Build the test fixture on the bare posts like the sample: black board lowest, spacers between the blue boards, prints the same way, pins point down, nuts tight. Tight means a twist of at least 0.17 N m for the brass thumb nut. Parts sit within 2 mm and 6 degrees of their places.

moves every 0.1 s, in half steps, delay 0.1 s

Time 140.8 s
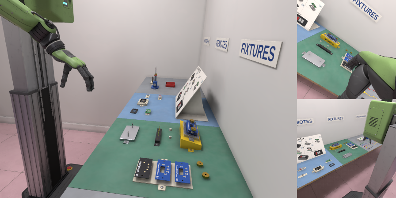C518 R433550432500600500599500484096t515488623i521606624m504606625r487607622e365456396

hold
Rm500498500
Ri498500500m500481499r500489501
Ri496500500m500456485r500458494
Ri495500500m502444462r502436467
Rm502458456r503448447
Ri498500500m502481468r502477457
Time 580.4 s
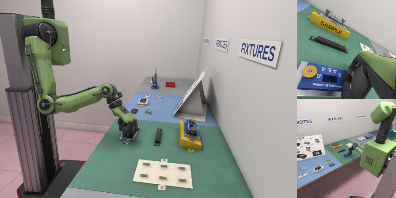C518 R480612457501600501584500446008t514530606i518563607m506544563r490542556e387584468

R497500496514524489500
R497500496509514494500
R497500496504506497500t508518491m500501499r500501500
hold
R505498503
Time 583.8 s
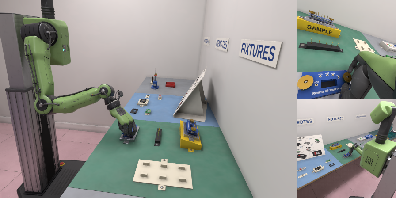C518 R480612457509599510574500433018t517524606i517570607m506544574r490540566e385584467

R505500503493488507500t500501500i500499500m500500501r501500500
R502500502488478510500t500504499i500496499m500500498r500500499
R500498502484474513500t500498501i500501501m500500501r500500501
R500498500484472511500m500500501
R502498500484472511500r500500501
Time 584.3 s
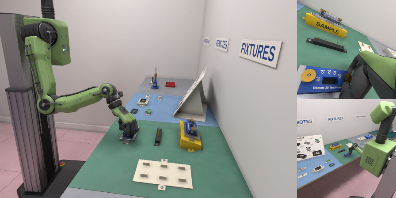C518 R480612457500600500585500447015t517526606i517568607m506543573r490540565e388583468

R500500500483472509500t500499500
R500500502483472509500
R500500502485472507500
R502500502485472505500
R500500502483472505500
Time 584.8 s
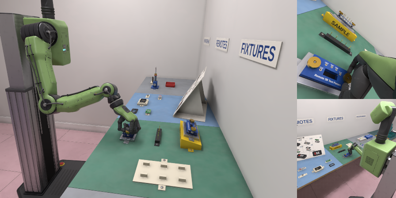C518 R480612456495599485595500470016t517525607i517569608m506543574r490540566e388584469

R500500502483472505500
R500500502485474505500
R500500502490484502500
hold
hold
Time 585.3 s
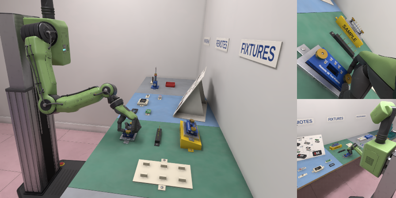C518 R481612456496596474599500487016t517525607i517569608m506543574r490540566e388584470

R500500500500500500500
hold
Rt500504500i500496500
R500500498t500505500i500495500
R497500496t501505500
Rt500498500i501495500
R500500498500500500500t500501499i501497499
Rt500509496i502490495m500500497r500500498
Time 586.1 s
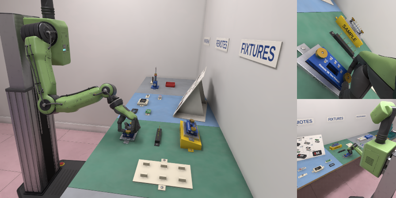C518 R480612456496596473599500487012t517527607i518564608m506543574r490540566e387584469

Rt502517492i503485491r500500497
Rt502518492i503483491m500500497
R500500500500502500500t502519492i503482491m500500497r500500497
R500500500506512499500m500500497r500500497
R500498498514522498500m500500497
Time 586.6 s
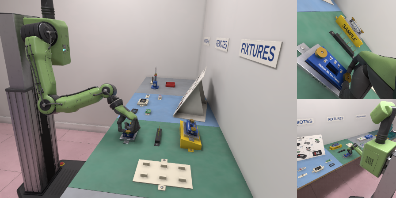C518 R480612456496596474599500486009t517529606i518563607m506544570r490540562e387584469

R500500498517528495500t502518491m500500497r500500497
R500500500517528495500
R498500498517528493500m500500497r500501497
R500500498517528493500
R500500498517528493500m500500497r500501498
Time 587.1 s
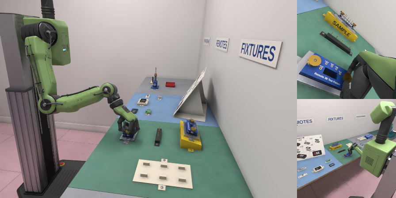C518 R480612456496599489593500462008t516530606i518562607m506544566r490541558e388584468

R500500498517528491500
R498500498517528491500
R498500498516528489500m500501499r500502499
R500500498516528489500
R498500498516526487500
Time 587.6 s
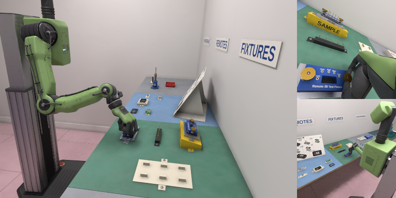C518 R480612457503600504581500441008t513530606i518562607m506544563r490542556e386584467

R500500498511518492500
Rt509517491
R500500498
hold
R502500502
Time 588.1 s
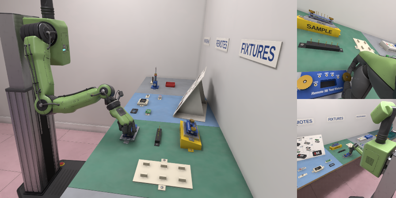C518 R480612456508599510574500433007t515531606i518562607m506545563r490543556e385584467

hold
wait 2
Rt506514494i503485492
Rt502506498i501493498
Rt500499500i499500500
Rt500498500i499501500
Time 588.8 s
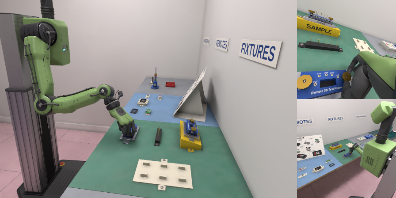C518 R480612456509599510574500433008t514531606i518563608m506545563r490543556e385584467

Rt501497499i500502499
Rt501496501i500503500
R500500500t501494500i499506500m500499504r500498504
Rt502494500m500498507r500499505
Ri499503500m500498507r500499505
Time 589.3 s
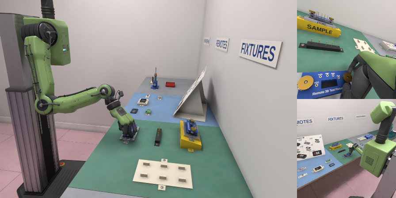C518 R480613457509599510574500433018t515524606i517570608m506543566r490542559e385584467

Rt502499500m500500506r500499506
Rt501501500m500501505
Rr500499504
hold
hold
R504474501500500500500t501506500i501495500r500500501
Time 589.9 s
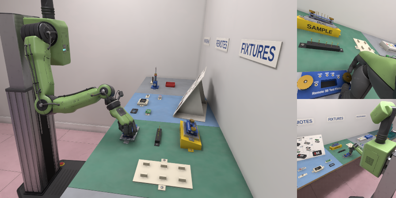C518 R480613457508599510574500433019t517523606i517570608m506543574r490540565e385584467

R513454506498498500500t501505500
R531458513494486499500i500495500
R546482520490474500500i500495500
R555494525488468500500t500501500
R555496525488466500500t500502500
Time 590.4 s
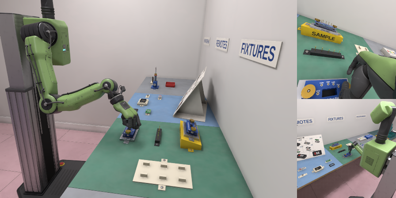C518 R485606459508599506580497440011t518528606i518565608m506543574r490540566e391583468

R553496525486466498500t500503500i500498500
R553496525486468498500i500499500
R553496523486468498500t500503499i501496498r500500499
R553498525484468499500t500502500i500499500r500499500
R551498524483468497500t500503499i501496499r500500499
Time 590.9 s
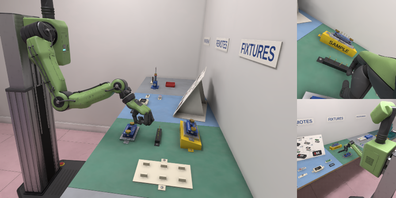C518 R501605465508600495595491469004t518532606i518560607m506543574r490540566e404580476

R551498526483470497500t500500501i500501501r500500501
R551496524481470497500
R551496524481470497500
R544498521483474497500
R538498518485478497500
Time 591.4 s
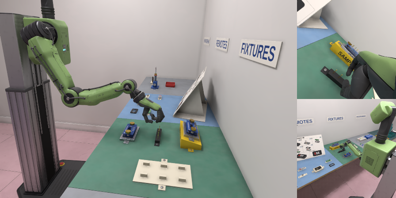C518 R514604471513597482599486498004t518533606i518561608m506543574r490540567e413576482

R529498513487482498500
R520498511491486497500r500500499
R511500506496494499500
hold
hold
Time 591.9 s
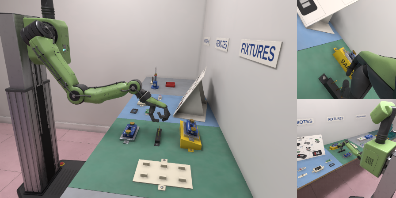C518 R520604473517595475598485510004t518533606i518561608m506544574r490540566e416574484

hold
R499516504500498500500
R499532508
R499540508500498500500
R501534506500498498500
R499530504
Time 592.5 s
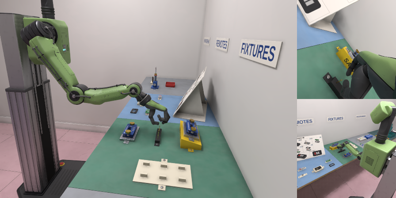C518 R520609474518595476598485511004t518533606i518561608m506544574r490540566e415575485

R498522502
R500512500
hold
R500500502
hold
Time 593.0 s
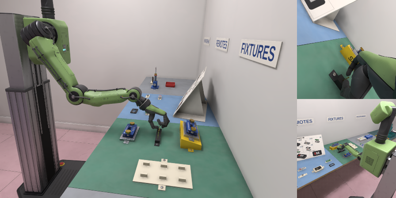C518 R520613475518595476598484512004t518533606i518561608m506543574r490540566e414576485

hold
hold
R502500498
R502500498500500502500
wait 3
Rt500505500i500495500
hold
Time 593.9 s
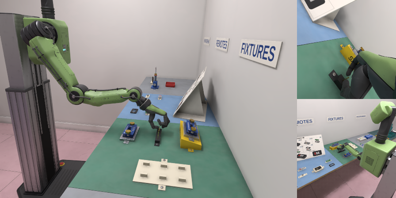C518 R520613474518595476598485512004t518533606i518561608m506543574r490540566e415575485

Ri500495500
Ri501495500
Rt500501500i501495500
Rt500502500
Rt500498500i500499500
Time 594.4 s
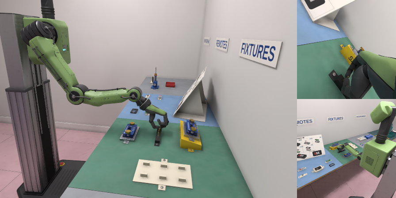C518 R520613474518595476598485512000t518538607i519553608m506543574r490540566e415575485

Rt500499499i500500499m500500499r500500499
Rt500501499i500498499
Rm500500498r500500498
hold
hold
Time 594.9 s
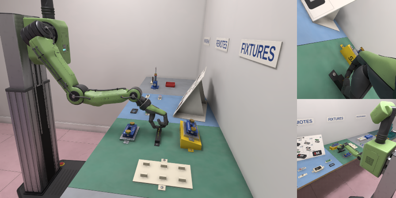C518 R520613474518595476598485512000t518537606i519552608m506543572r490540564e415575485

Rt500501500
Rt500501500
Rt500499500i500501500
Rt500498500i500503500
Rt500496500i499504500
Rt500495501i499505500
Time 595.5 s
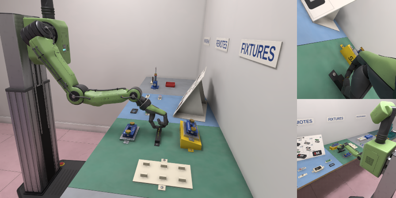C518 R520613474518595476598485512000t517536606i519553608m506543572r490540564e415575485

Rt500496500i499507500m500500501r500500501
Rt500499500m500500502r500500502
hold
hold
hold
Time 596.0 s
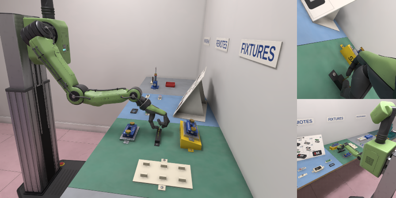C518 R520613474518595476598485512004t517533607i518561608m507543574r490540566e415575485

Rm500500501
hold
hold
R500500502
R499500504
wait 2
R500500500
hold
R500500502t500504500i500496500
Rt500505500i500495500
hold
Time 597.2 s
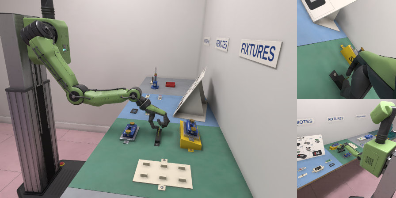C518 R520614475518595476598485512002t517534607i518559608m507543574r490540566e415575486

Ri501495500
Ri501495500
Rt500501500i501495500
Rt500499500
Rt500499499i500500499m500500499
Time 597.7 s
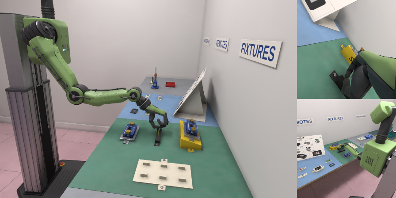C518 R520613475518595476598485512000t517538607i519553608m507543574r490540566e415575486

Rm500500498r500500499
Rt501502499i500498499r500500498
Rm500500498
Rt500502500
hold
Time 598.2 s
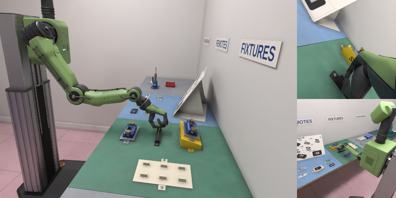C518 R520614475518595476598485512000t518537606i519551608m507543572r490540564e415575486

hold
R500496500500500498500
R502492498
hold
R500496500
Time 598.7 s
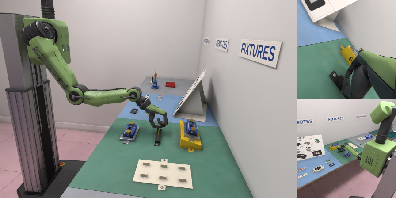C518 R520613475518595476598484512000t517537606i519551608m507543572r490540564e414575485

hold
hold
R500502500498498500500
R500506500
hold
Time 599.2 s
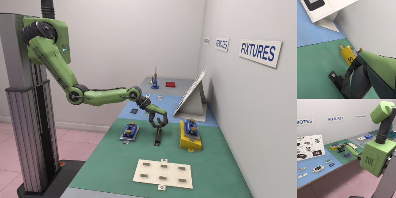C518 R520613475519595475598484513000t517538606i519551608m507543572r490540564e414575485

hold
hold
hold
Rt501500500i500499500
R500500502500500502500t500498500i500502500
Rt500497500i500503500
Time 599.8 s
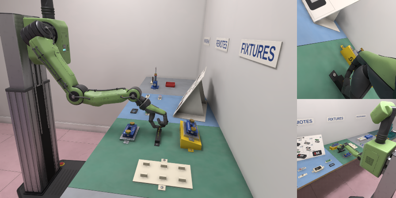C518 R520613475519595475598484513000t517538606i519551608m507543572r490540564e414575486

Rt500494500i499509500
Ri499509500m500500501r500500501
Rt500498500i499507500m500500502r500500502
R500500498
hold
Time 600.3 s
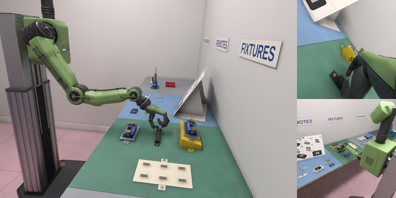C518 R520613475518595475598485513004t517533606i518561608m507543573r490540565e415575486

hold
Rm500500501
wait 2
R500500498500502500500
R501502494
R501502494502502498500
R501500494502502498500
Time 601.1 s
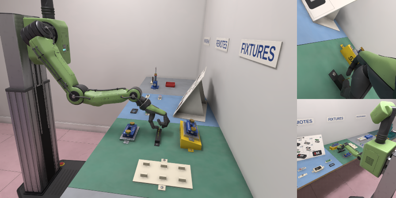C518 R520613474518595476598485512004t517533606i518561608m507543574r490540566e415575485

R499500496
hold
hold
Rt500505500i500495500
hold
Ri500495500
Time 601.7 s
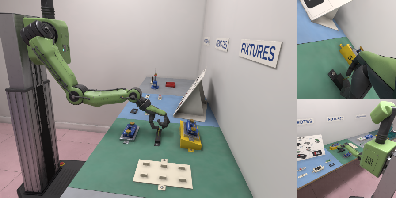C518 R520613474518595476598484511000t517536606i518558608m507543574r490540566e415575485

Ri501495500
Ri501495500
Rt500501500i501495500
Rt500502500
Rt500504500
